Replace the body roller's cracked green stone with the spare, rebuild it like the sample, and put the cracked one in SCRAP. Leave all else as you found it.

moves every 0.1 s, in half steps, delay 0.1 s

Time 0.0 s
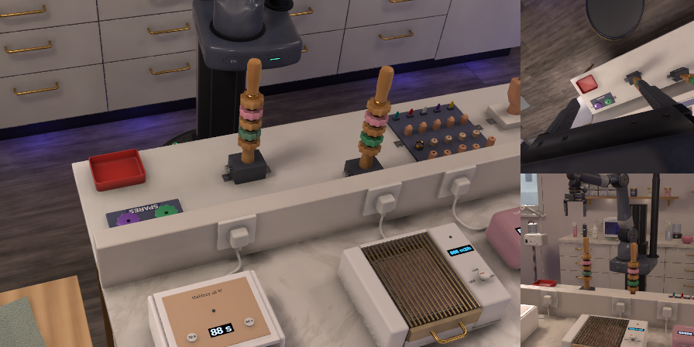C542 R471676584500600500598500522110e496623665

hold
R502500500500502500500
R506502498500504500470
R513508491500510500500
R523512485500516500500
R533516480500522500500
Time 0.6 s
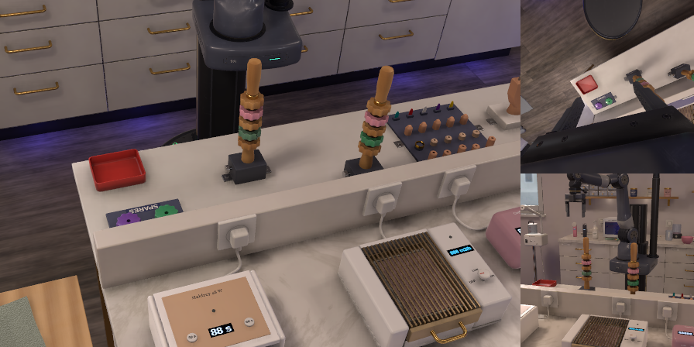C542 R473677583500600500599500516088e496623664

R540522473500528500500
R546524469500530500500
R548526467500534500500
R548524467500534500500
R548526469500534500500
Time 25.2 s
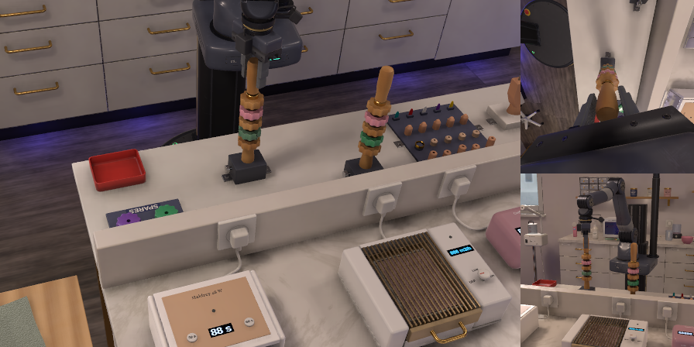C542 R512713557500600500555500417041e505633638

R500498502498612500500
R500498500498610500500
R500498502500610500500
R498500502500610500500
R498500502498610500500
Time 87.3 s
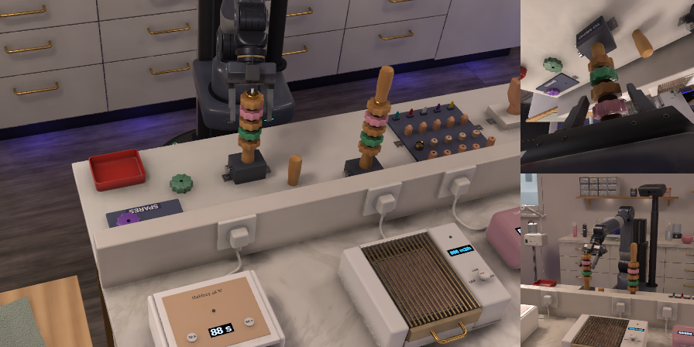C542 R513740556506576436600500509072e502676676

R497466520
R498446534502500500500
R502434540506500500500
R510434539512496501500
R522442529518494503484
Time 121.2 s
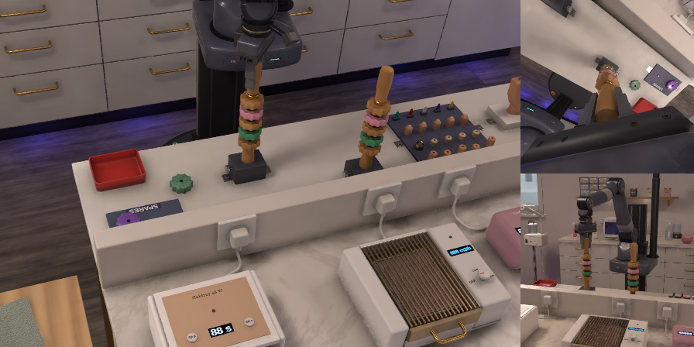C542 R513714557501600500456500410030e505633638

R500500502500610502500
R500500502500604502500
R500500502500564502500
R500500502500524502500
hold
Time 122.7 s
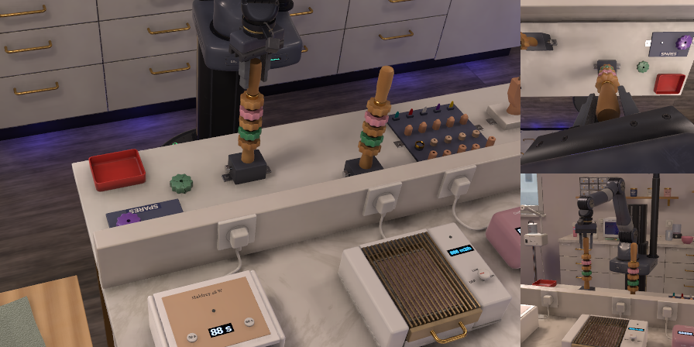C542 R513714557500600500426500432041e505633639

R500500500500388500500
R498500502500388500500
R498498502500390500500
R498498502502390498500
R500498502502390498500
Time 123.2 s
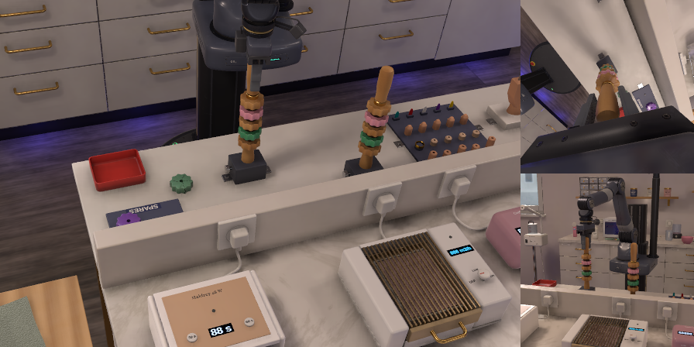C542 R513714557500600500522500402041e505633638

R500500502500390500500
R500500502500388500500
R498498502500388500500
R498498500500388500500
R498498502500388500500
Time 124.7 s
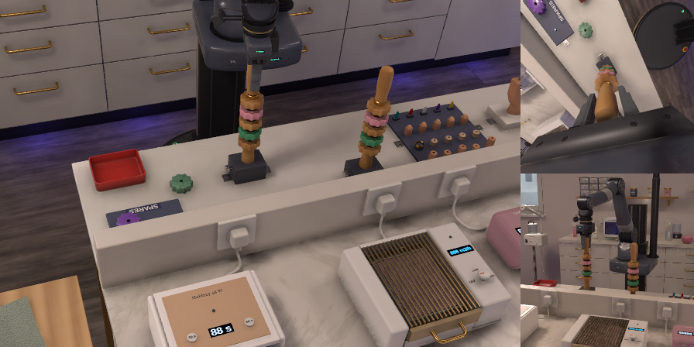C542 R513714557500600500479500598041e505633638

R498498502500390500500
R500498502500390500500
R500498502500388500500
R498498502502396500500
R498498500502436500500
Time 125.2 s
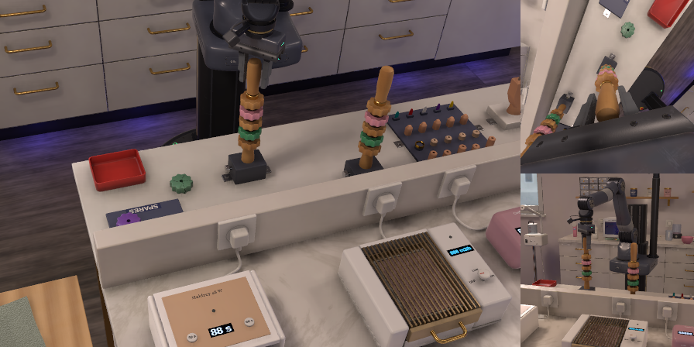C542 R513714557500600500405500531041e505633638

hold
hold
R500500502500500498460
hold
hold
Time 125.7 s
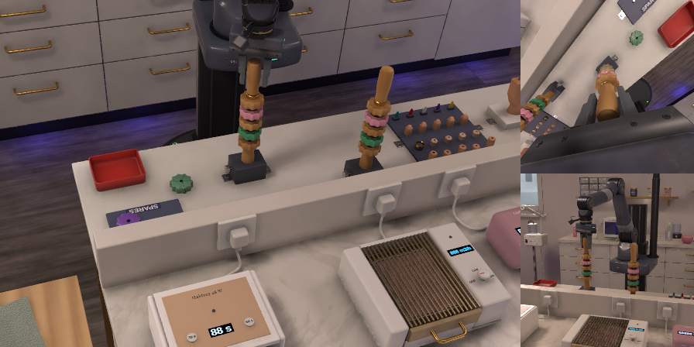C542 R513714557500600500401500513034e505633638

R500498502
R500498502498508500500
R500498502498544500500
R500498502500582500500
R500498502500600502500
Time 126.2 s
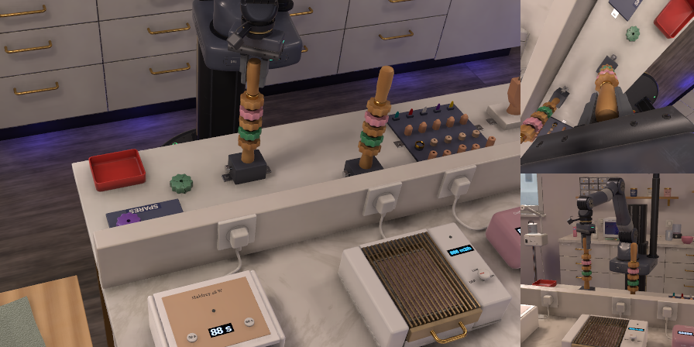C542 R513714557500600500406500535030e505633638

R500500502500602502500
R500500502500602502500
R500500502500602502500
R500500502500604502500
R500500502500602502500
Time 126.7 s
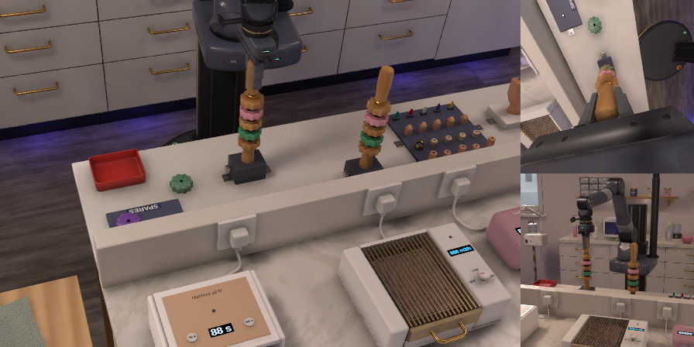C542 R513714557501600500475500597030e505633638

R500500502500602502500
R500500502500602502500
R500500502500604502500
R500500502500604502500
R500500502500604502500
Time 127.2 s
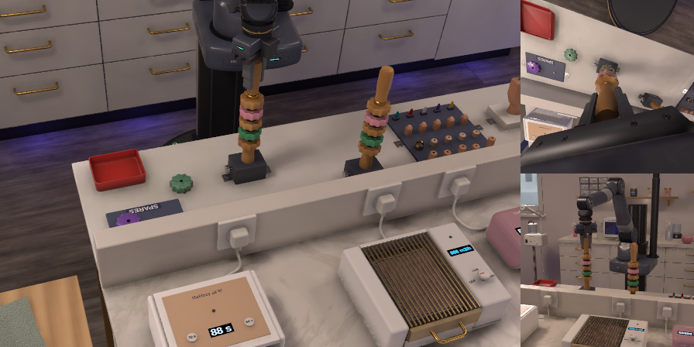C542 R513714557501600500566499575030e505633638

R500500502500604502500
R500500502500602502500
R500500502500602502500
R500500502500602502500
R500500502500604502500
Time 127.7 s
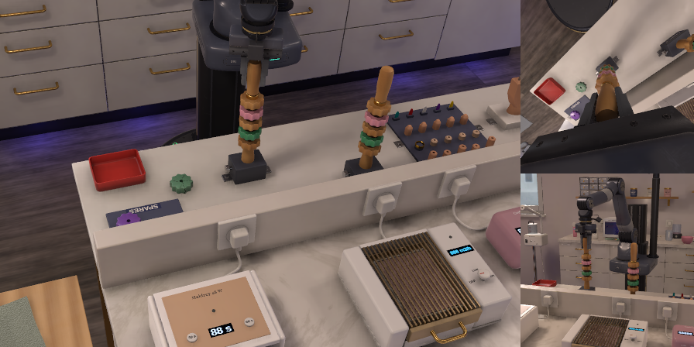C542 R513714557501600500599499488030e505633638

R500500502500604502500
R500500502500602502500
R500500502500604502500
R500500502500604502500
R500500502500604502500
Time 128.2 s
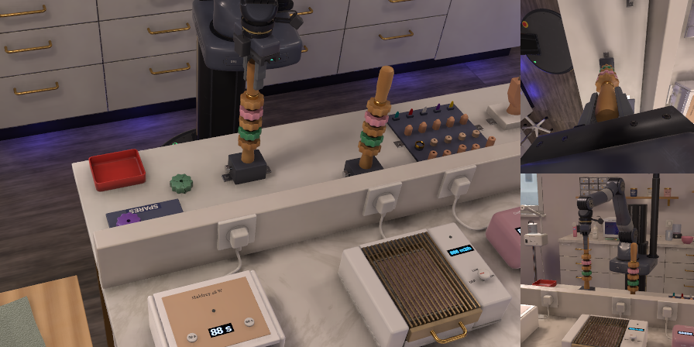C542 R513714557501600500545500411030e505633638

R500500502500602502500
R500500502500602502500
R500500502500596502500
R500500502500562500500
R498500504500524500500
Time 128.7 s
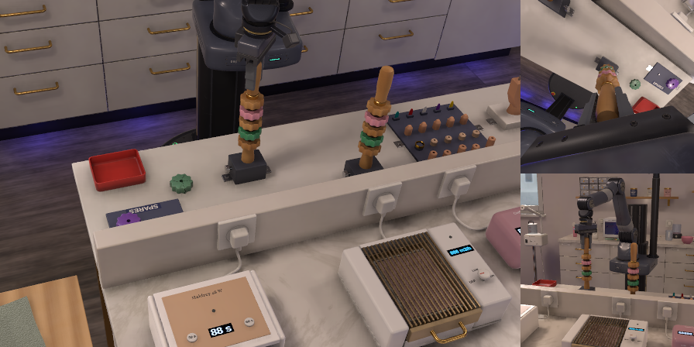C542 R513714557500600500459500409031e505633638

hold
hold
R498500504500502500525
hold
hold
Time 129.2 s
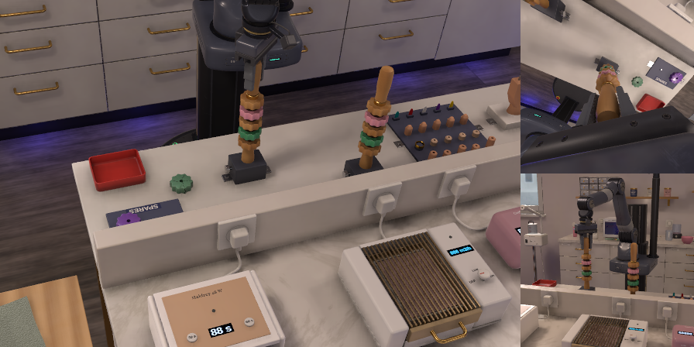C542 R513715557500600500455500411040e506633638

hold
hold
hold
R498496500
R498488502
R498476502
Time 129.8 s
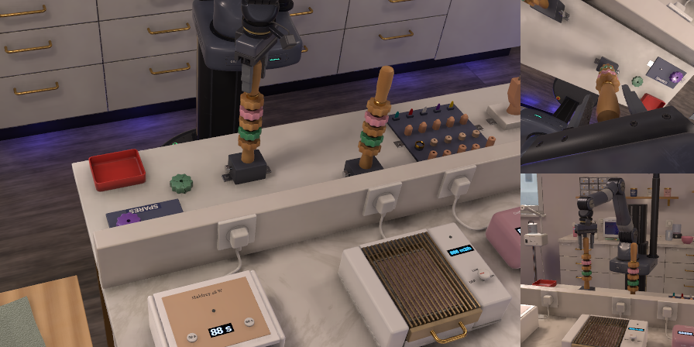C542 R513714557500600500454500411055e505633638

R500454502
R500434502
R500424502
R498426502500502500500
R496442502
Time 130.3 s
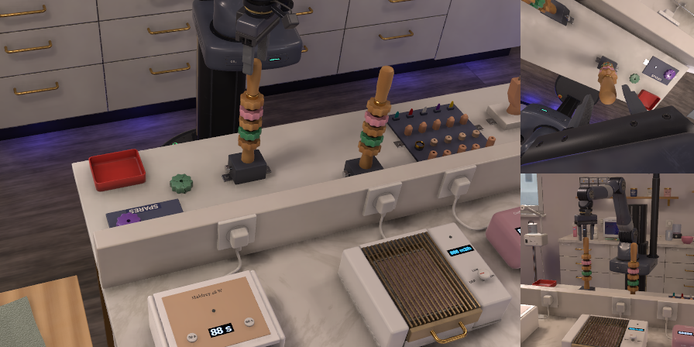C542 R513701557500600500455500411055e505632641

R494462500500502500500
R484486499500506500500
R470508500500510500519
R450528497500518500500
R436540496500524500500
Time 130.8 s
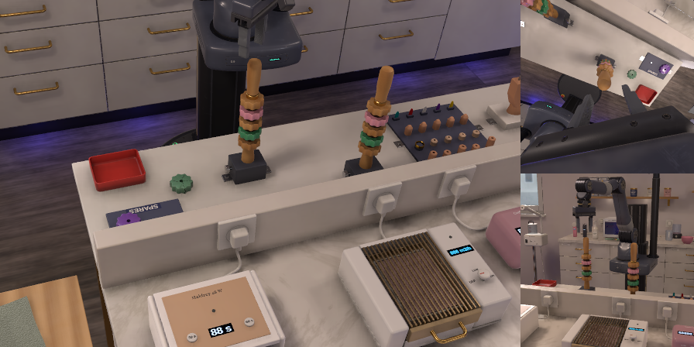C542 R509693557500600500450500413055e504631641

R423550493500528500500
R415554493500530500500
R415558493498532500500
R419564493498530500500
R431572490500524500500
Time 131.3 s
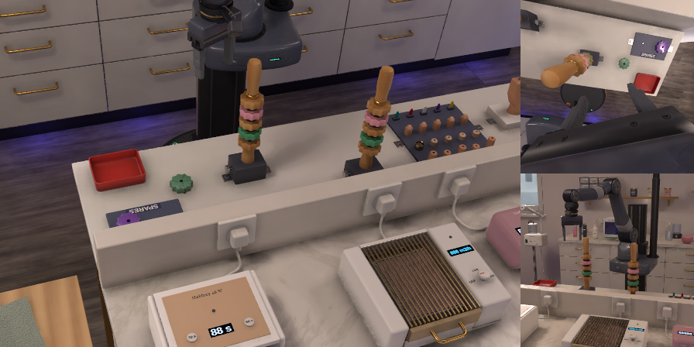C542 R489707555500600500429500430074e497634637

R443582487500520500500
R461590484500512502500
R475596483498508502500
R489600483
R495598482
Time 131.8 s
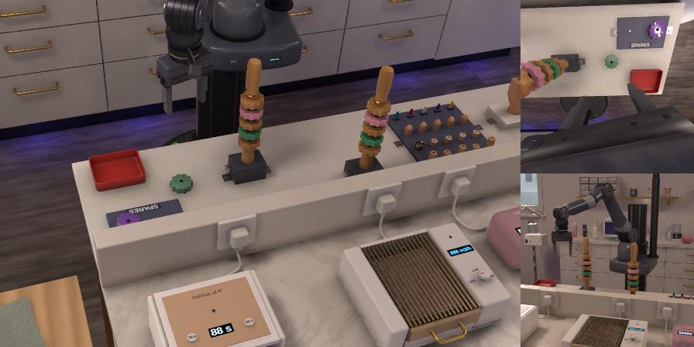C542 R475731550500600500418500442074e490641628

R497598482
R495596482
R495586484
R497572486
R497550490
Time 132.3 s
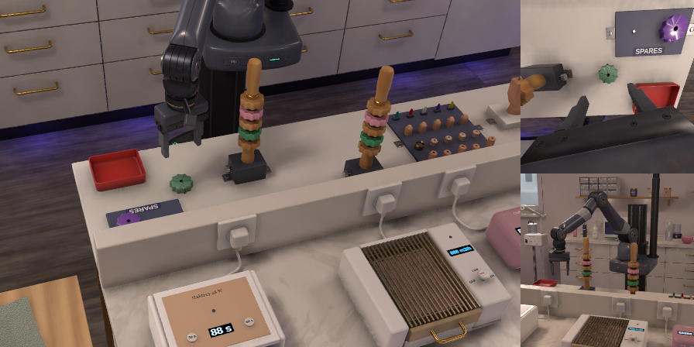C542 R474757545500600500418500443074e487653615

R500530496
R500512500
hold
hold
hold
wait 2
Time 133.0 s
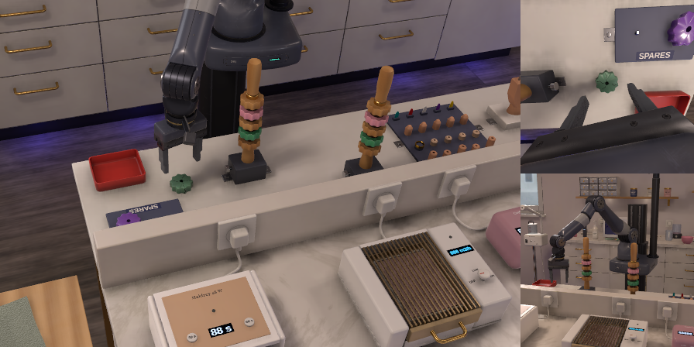C542 R473765544500600500418499443074e487658612

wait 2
R500508502
R500520502
R500536500
R500548498
R500550498500498500500
R500542500
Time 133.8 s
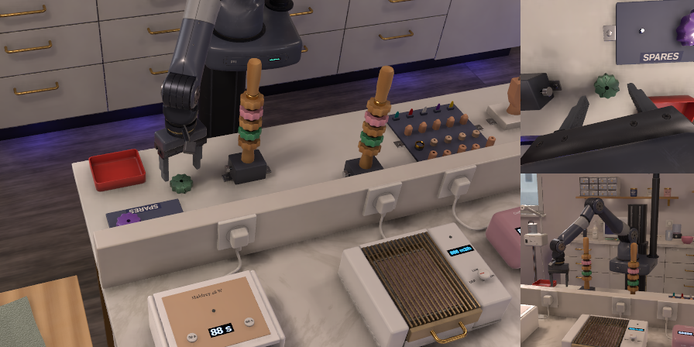C542 R473773543500600500418500443074e486662609

R500532500500500500500
R500524502
R500512502
hold
hold
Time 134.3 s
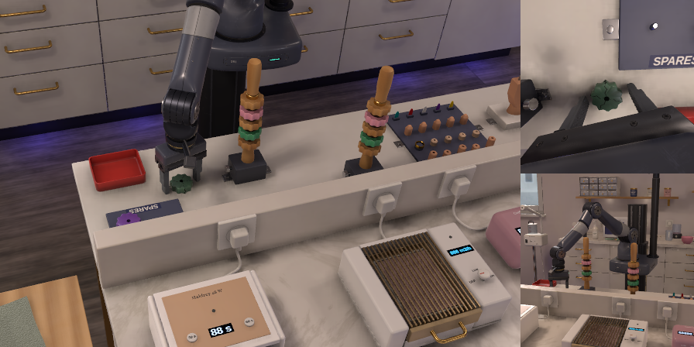C542 R473782543500600500418500442074e486668606

R500498502500500500460
R500498502500500500460
R500498502500500500460
R500498502500500500460
R500498502500500500460
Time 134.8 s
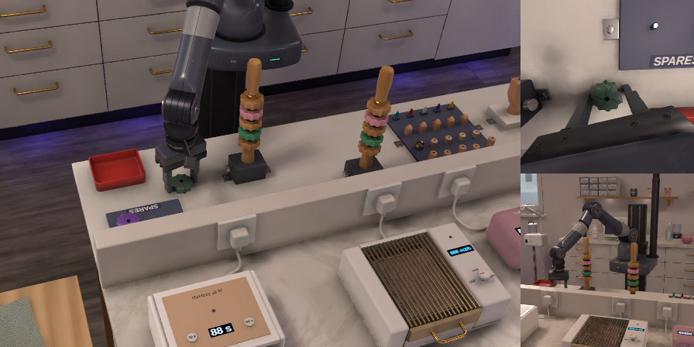C542 R474782543500600500418500442054e486668606

R498498502500500500490
R498498502500500500490
R500498502498500500490
hold
hold
hold
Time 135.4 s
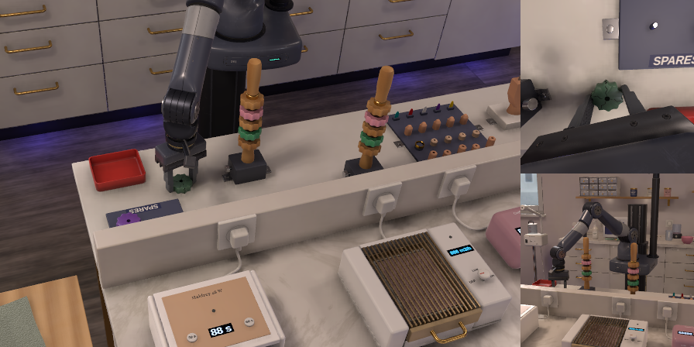C542 R473782543500600500418500442052e486667606

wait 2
R500488500
R500474500
R500452502
R498438502
R498444502
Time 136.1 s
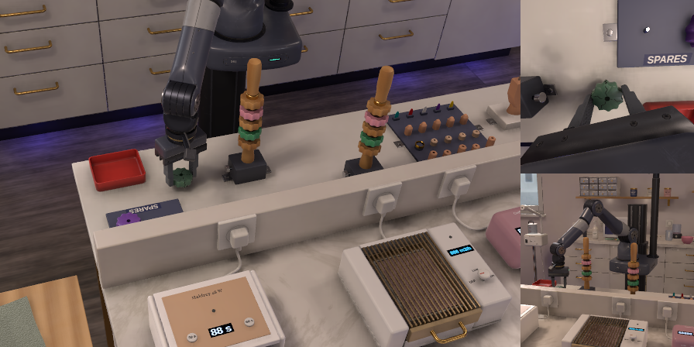C542 R474774543500600500418499442052e486664608

R494460502502502500500
R478476505502504500500
R459488511500508500500
R433498516498514498500
R415504521500518500500
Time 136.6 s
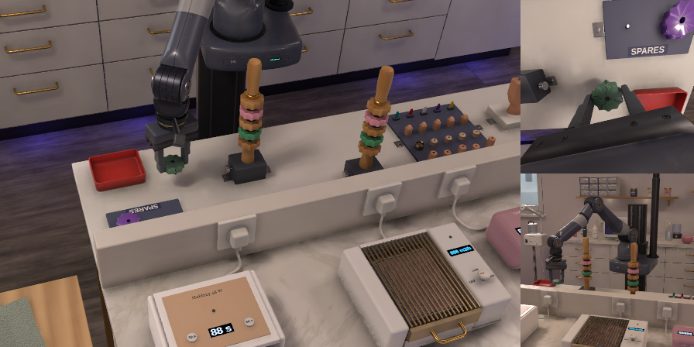C542 R467767544500600500416500446052e484660611

R405506524500520500500
R401506524500520500500
R409504522500518500500
R425504519500514502500
R449502513500510502500
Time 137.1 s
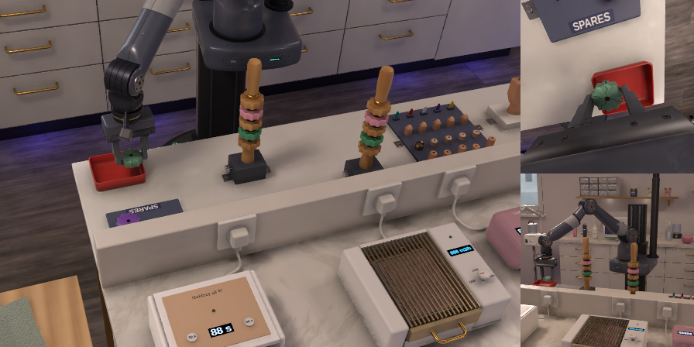C542 R442769550501600500408501462052e471663614

R468500508500506500500
R486498503
R496498502
hold
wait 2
R500504500
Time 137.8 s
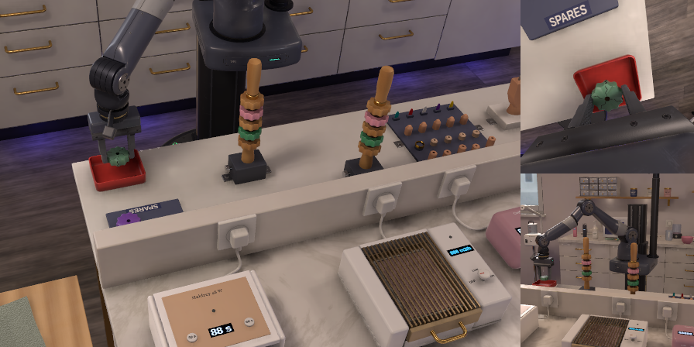C542 R436769551500600500406500465052e467665614

R498514498
R496528496
R496536498
R498534500
R500528500
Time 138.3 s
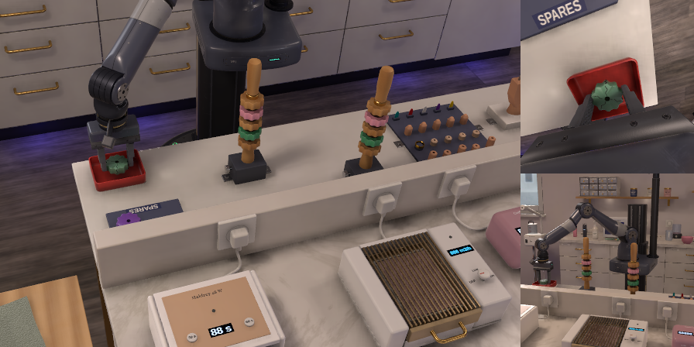C542 R435776550500600501406501465052e465669612

R502520500
R502514502
hold
R500500502
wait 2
R500500502500502500510
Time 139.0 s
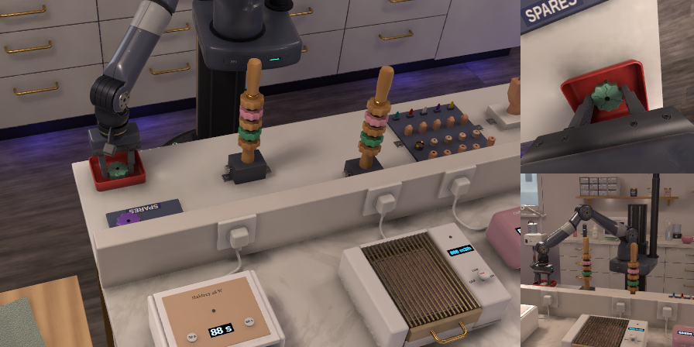C542 R435781550500600500406500465052e465672611

hold
hold
hold
R500492502
R500482502
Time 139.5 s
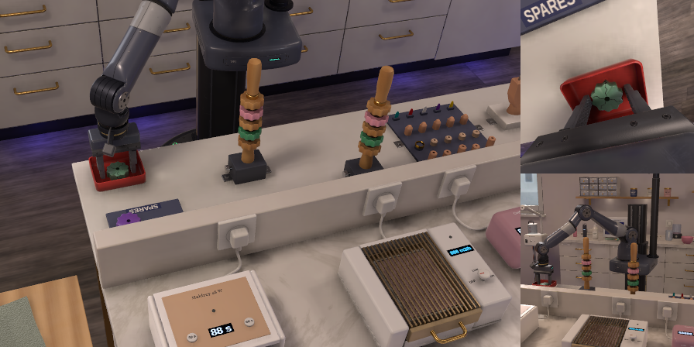C542 R435781550500600500406500466062e465672611

R502462502
R502438502
R502416504
R502404508
R507404518500500500528
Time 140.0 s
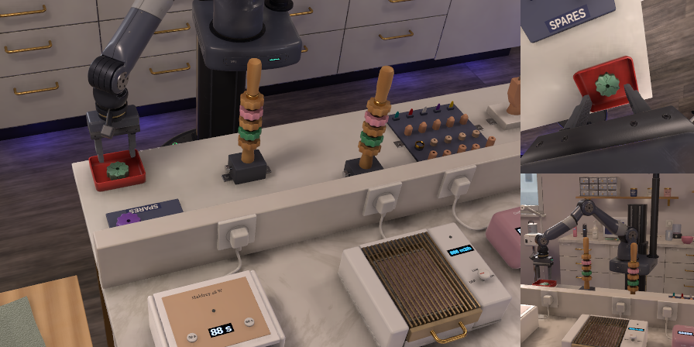C542 R435765550500600500406500466062e466665614

R514420529
R516440531
R511462523
R507480514
hold
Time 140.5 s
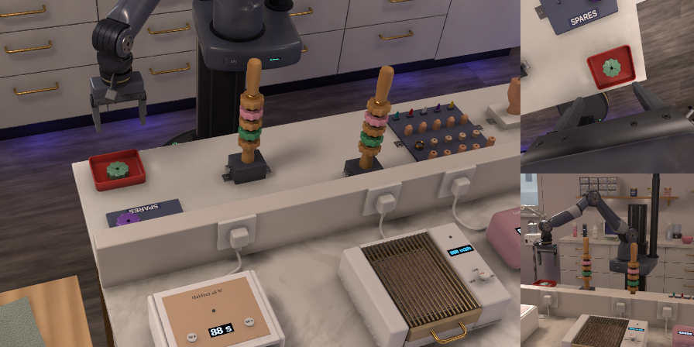C542 R438749556500600500406500466090e471651623

R502498504
hold
hold
hold
hold
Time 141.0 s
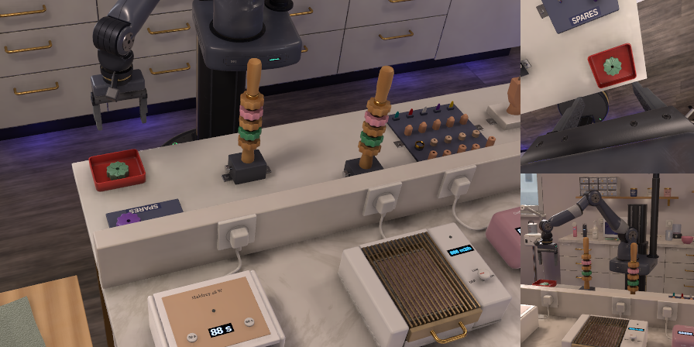C542 R438748557500600500406500466090e471650624

hold
hold
hold
hold
hold
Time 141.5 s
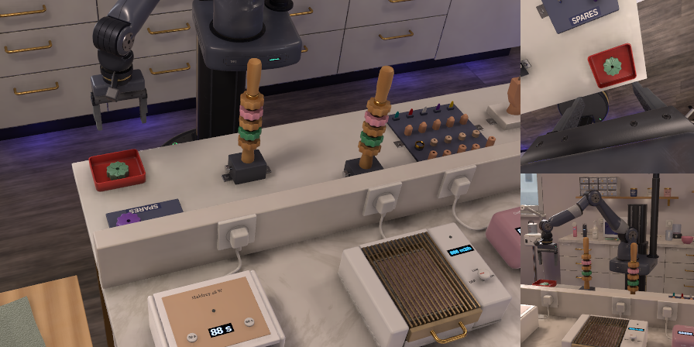C542 R438748557500600500406500466090e471650624

done
